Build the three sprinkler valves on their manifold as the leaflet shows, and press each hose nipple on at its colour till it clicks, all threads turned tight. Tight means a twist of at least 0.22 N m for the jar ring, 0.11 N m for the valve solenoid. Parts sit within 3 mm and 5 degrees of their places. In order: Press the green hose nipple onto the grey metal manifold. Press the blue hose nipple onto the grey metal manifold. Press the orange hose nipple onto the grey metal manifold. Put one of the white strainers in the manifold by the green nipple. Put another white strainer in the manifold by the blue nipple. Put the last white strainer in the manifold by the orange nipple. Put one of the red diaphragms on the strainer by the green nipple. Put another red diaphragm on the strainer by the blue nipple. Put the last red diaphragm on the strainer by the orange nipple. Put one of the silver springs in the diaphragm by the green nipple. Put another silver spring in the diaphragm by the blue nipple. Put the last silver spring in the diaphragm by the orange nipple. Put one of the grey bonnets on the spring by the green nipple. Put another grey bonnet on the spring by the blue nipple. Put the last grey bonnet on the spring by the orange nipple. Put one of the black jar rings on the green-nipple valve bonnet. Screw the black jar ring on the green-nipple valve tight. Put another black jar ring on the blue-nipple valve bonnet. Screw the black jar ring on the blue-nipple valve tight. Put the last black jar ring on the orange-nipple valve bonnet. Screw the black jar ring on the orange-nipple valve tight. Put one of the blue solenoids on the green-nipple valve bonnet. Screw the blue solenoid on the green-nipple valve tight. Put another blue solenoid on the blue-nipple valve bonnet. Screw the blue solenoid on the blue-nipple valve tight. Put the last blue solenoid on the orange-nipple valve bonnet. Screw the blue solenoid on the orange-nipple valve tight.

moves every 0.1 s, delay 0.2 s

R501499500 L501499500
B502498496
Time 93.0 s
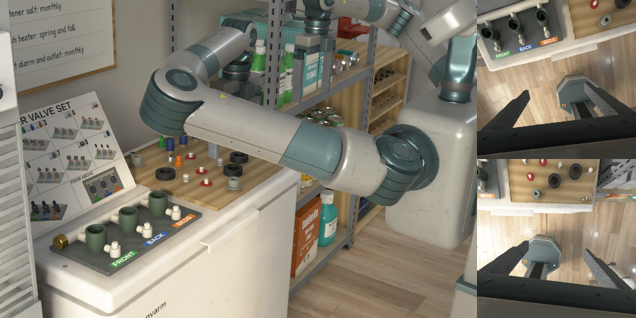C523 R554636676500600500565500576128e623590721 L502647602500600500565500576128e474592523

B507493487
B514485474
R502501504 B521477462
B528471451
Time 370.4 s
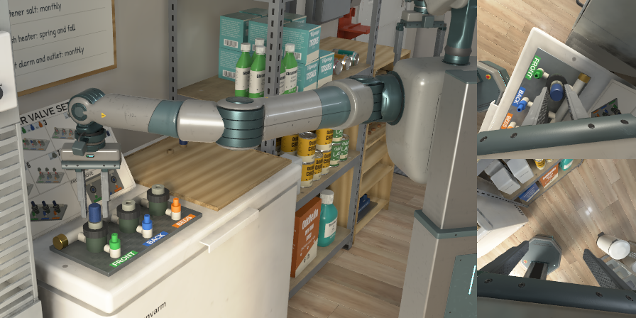C523 R650636767500600500598500522128e732590763 L421686588500600500403500475038e504617567

hold
hold
hold
L501499499500500501485
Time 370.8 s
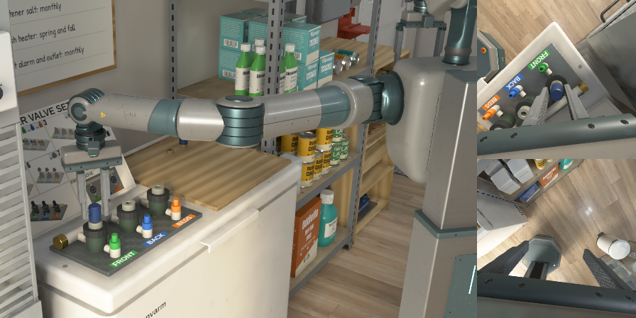C523 R650636767500600500598500522128e732590763 L421686588500600500409500458038e504617567

hold
hold
hold
L502499499500504500500
L502499499500522500500
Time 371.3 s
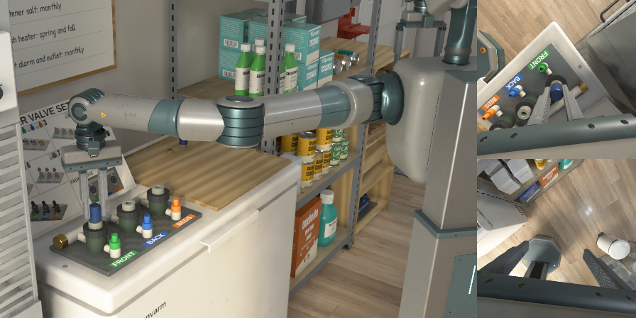C523 R650636767500600500598500522128e732590763 L421686588500600500409500458027e504617567

L501499499500542500500
L501499499500556500500
L501499499500560500500
L502499499500561500500
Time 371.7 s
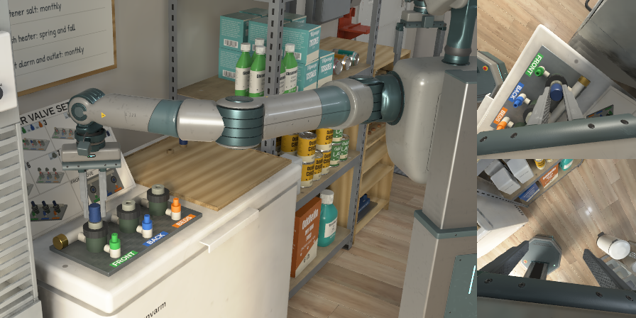C523 R650636767500600500598500522128e732590763 L421686588500600500401500490027e504617567

L502499499500561500500
L502499499500561500500
L502499499500561500500
L502499499500562500500
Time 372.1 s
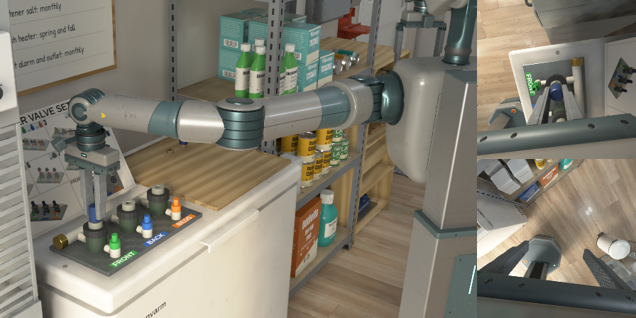C523 R650636767500600500598500522128e732590763 L421686588500600500428500570027e504618567

L502499499500562500500
L502499499500561500500
L502499499500561500500
L502499499500561500500
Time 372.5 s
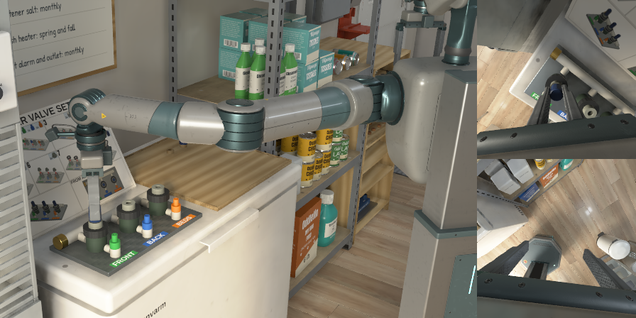C523 R650636767500600500598500522128e732590763 L421686588500600500498500600027e504619567

L502499499500561500500
L502499499500561500500e498506501
L502499499500562500500
L502499499500562500500
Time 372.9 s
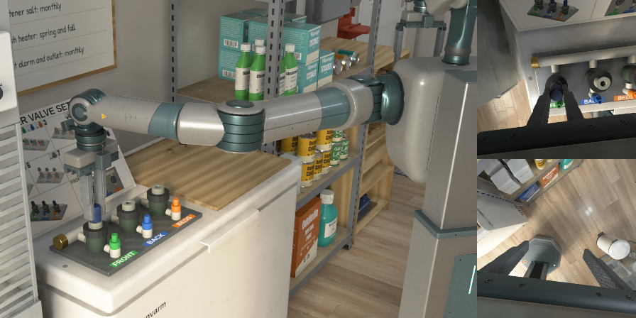C523 R650636767500600500598500522128e732590763 L421686588500600500569500573027e504620566

L502499499500561500500
L502499499500561500500
L502499499500561500500
L502499499500561500500
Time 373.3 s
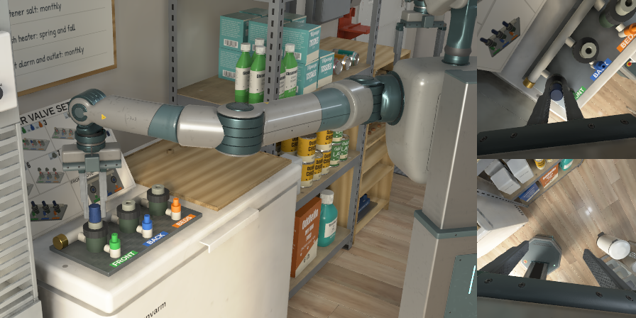C523 R650636767500600500598500522128e732590763 L421686588500600500599500513027e504621566

L502499499500561500500
L502499499500562500500
L502499499500560500500
L502499499500552500500
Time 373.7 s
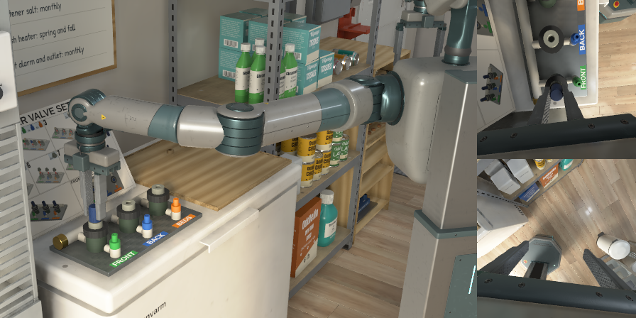C523 R650636767500600500598500522128e732590763 L421686588500600500580500440027e504621566

L502499499500544500500
L502499499500539500500
L501499499500535500500
L501499499500525500500
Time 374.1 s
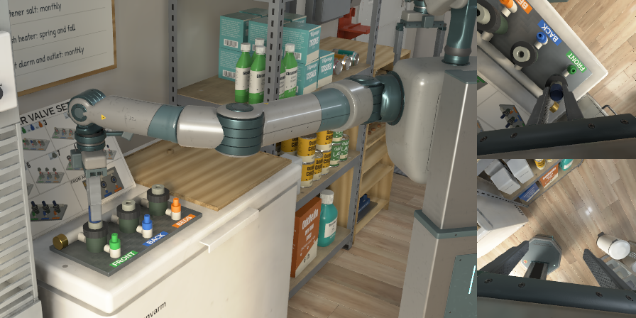C523 R650636767500600500598500522128e732590763 L421686588500600500529500404028e504621567

hold
hold
hold
L502499499500501500511
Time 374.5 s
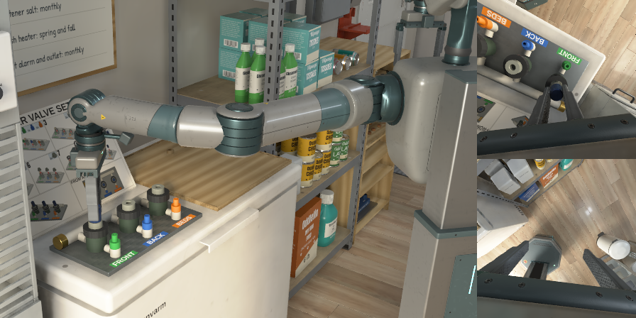C523 R650636767500600500598500522128e732590763 L421686588500600500503500400027e504621567

hold
hold
hold
L501496500
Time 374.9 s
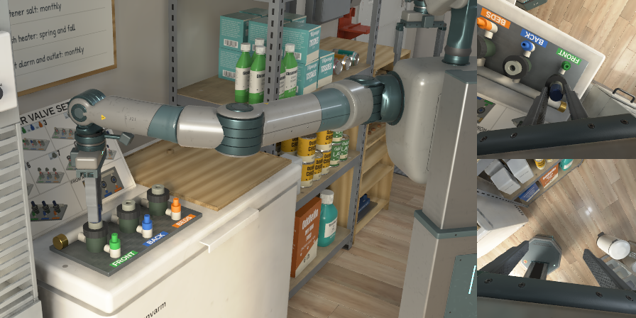C523 R650636767500600500598500522128e732590763 L421687588500600500502500400038e504621567

L501486500
L501474501
L503464506500498501500
L505461515500494501510
L508471531500488500500
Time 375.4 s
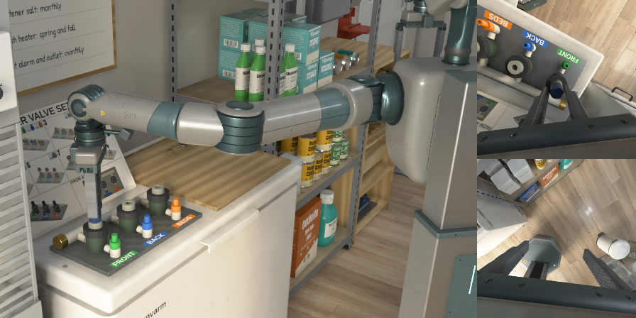C523 R650636767500600500598500522128e732590763 L421682588500600500502500400038e504619567

L510485546500483500500e492497508
L512495556500479500500e491502509
L513498559500478500500
L514499559501478500500
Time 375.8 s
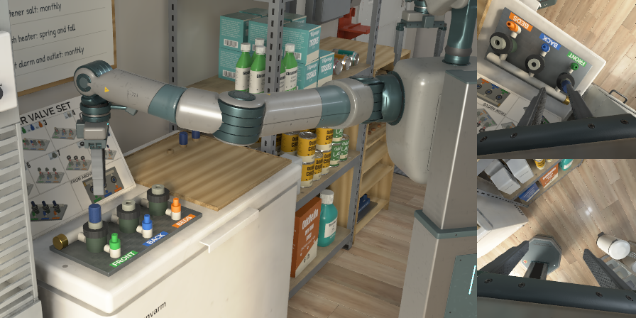C523 R650636767500600500598500522128e732590763 L424672601500600500518500402048e502615569

L514499559501478500500
L514499559501478500500
L514499559501477499500
L514499559501477499500e480503525
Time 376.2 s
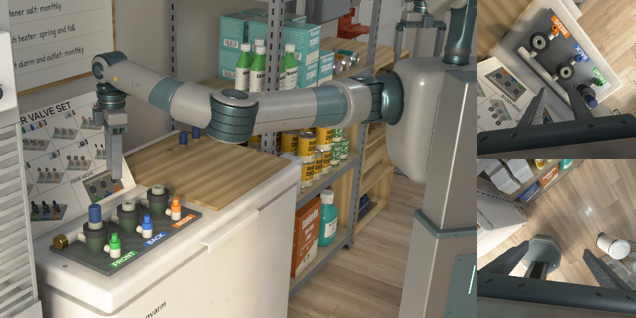C523 R650636767500600500598500522128e732590763 L430672623499600500545500411048e498615574

L513499559501478500500e479506527
L513498559500478500500
L513498559500478500500
L514499559501477500500
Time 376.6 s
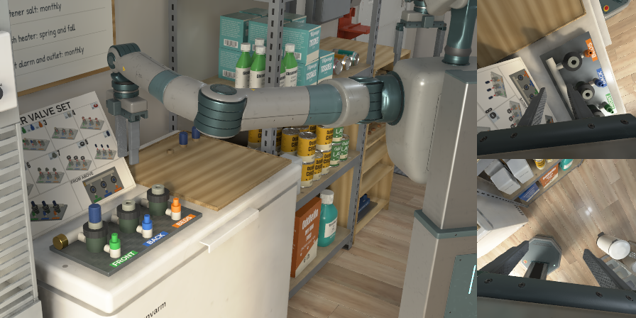C523 R650636767500600500598500522128e732590763 L435672645500600500568500427048e491616584

L514499560501477500500
L514499559501478500500
L514499559500478500500
L513499559500478500500
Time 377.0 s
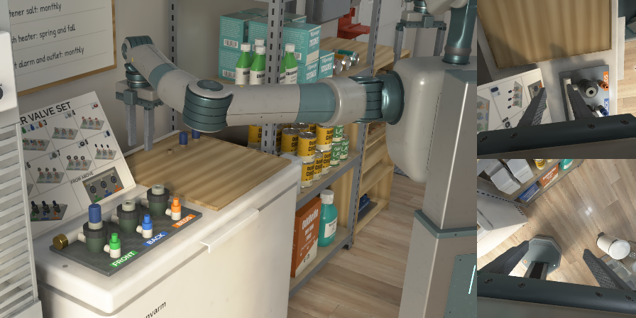C523 R650636767500600500598500522128e732590763 L440672667500600500586500449048e484617597

L513499560500478500500
L513498559501478500500
L514499559501478500500
L514499559501477500500
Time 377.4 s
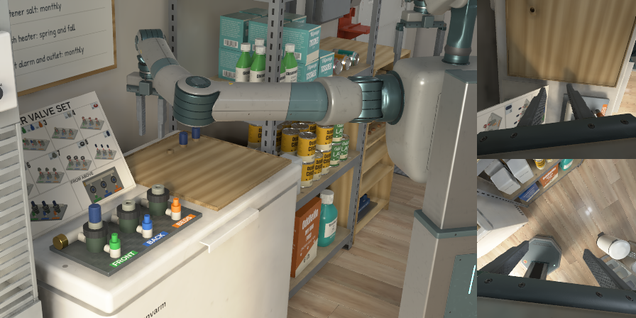C523 R650636767500600500598500522128e732590763 L445672689500600499597500475048e477621614

L514499559500477500500
L514498559500478500500
L513498560500478501500e495509558
L514498559501478501500
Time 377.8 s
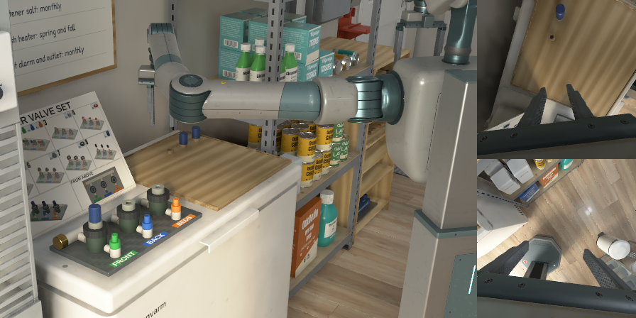C523 R650636767500600500598500522128e732590762 L450672711500600499600500504048e474626635

L514499559501478501500
L514501558501478500500
L513505556500478500500
L511510550500478500500
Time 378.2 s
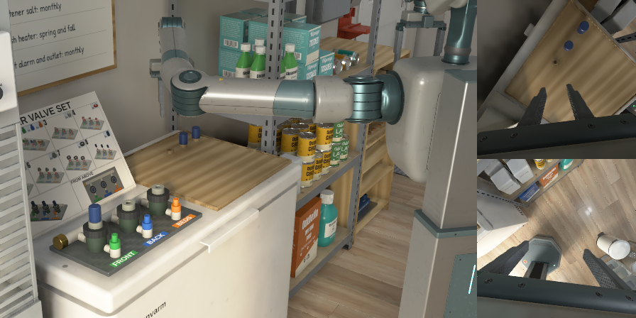C523 R650636767500600500598500522128e732590762 L456672733500600500595500531048e475628656

L510517543500479501500
L508528533501485501500
L507536525
L504536515e504512512
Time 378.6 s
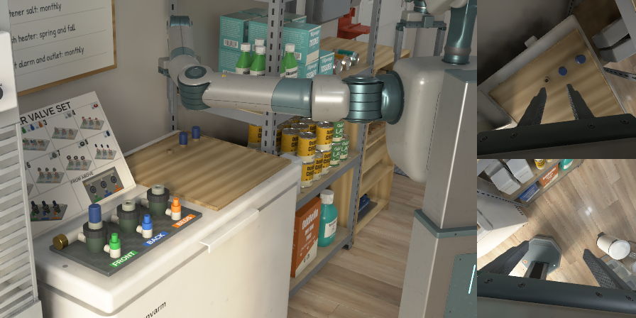C523 R650636767500600500598500522128e732590762 L460677751500600499583500556048e479631672

L503529508
L502516502
hold
hold
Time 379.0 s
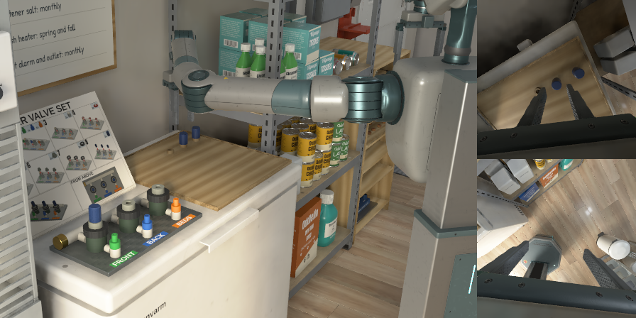C523 R650636767500600500598500522128e732590762 L461689756500600500581500559048e480635674

hold
hold
L501499499
hold
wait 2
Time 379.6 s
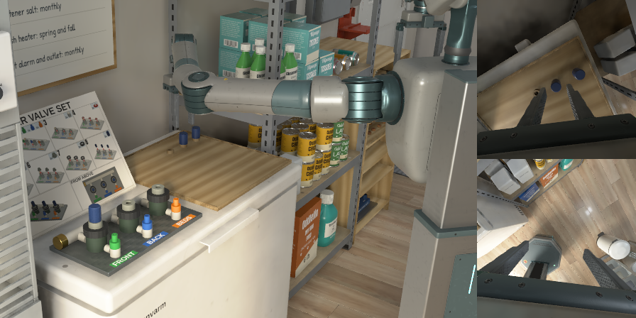C523 R650636767500600500598500522128e732590762 L461690756500600500581500559048e480635674

hold
L502509498
L502519497
L501527496
L501528497
L501523499
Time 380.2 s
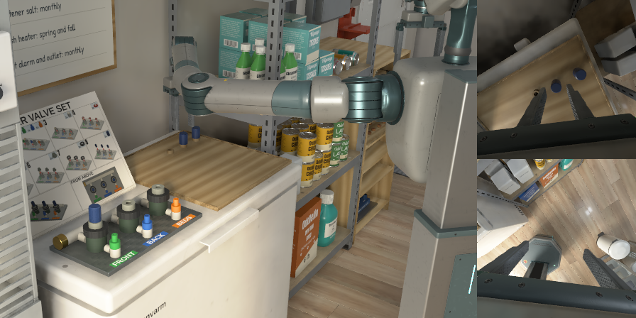C523 R650636767500600500598500522128e732590762 L461695756500600500581500559048e480638672

L501516499
L501508500
L502502499
hold
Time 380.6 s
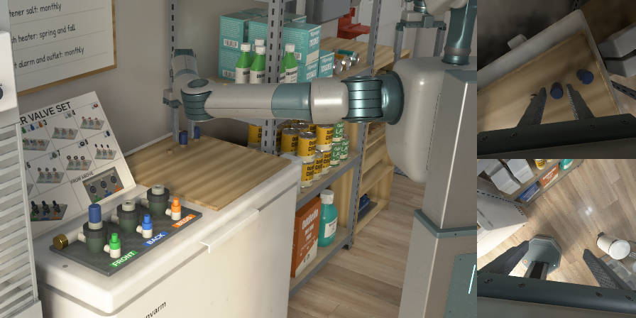C523 R650636767500600500598500522128e732590762 L461703755500600500581500559048e480640672

L501498499500500500475
hold
hold
hold
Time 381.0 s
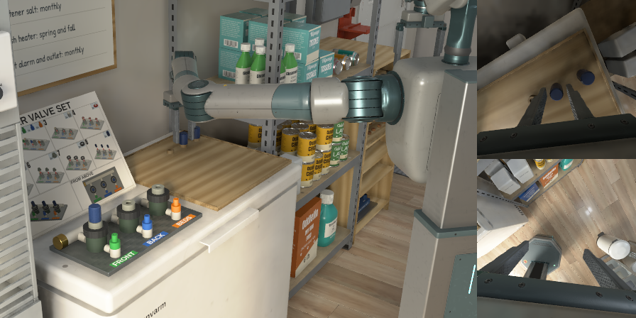C523 R650636767500600500598500522128e732590762 L461704755500600500581500559027e480641672

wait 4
L502498500
hold
hold
hold
L501486499
